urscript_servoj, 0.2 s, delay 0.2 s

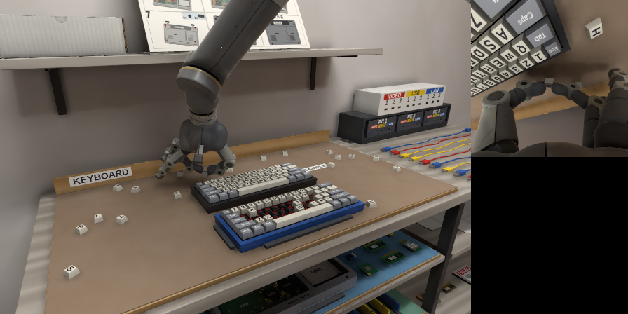R joints 17 42 13 92 -54 37 -18, 744 -154 44, 32 -28 -91, 80 59 10, 9, tips 0 -19 158, 30 112 166, 0 14 160, -30 114 166. Torso joints 686. Base. Camera 203 349 352, 61 -71 -35, -76 -65 -2
servoj([0.2927, 0.7366, 0.2275, 1.6040, -0.9367, 0.6485, -0.3219])
rq_move(240)
set_thumb([0.000, -0.019, 0.158])
set_index([0.030, 0.112, 0.166])
set_middle([0.000, 0.014, 0.160])
set_ring([-0.030, 0.114, 0.166])
set_torso([0.686])
set_base([0.000, 0.000, 0.0000])

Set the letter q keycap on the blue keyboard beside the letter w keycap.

servoj([0.0962, 0.5691, 0.1015, 1.8073, -0.9018, 0.8191, 0.1385])
rq_move(255)
set_thumb([0.000, -0.017, 0.157])
set_index([0.030, 0.111, 0.167])
set_middle([0.000, 0.011, 0.158])
set_ring([-0.030, 0.111, 0.167])
set_base([0.000, 0.000, 0.0004])
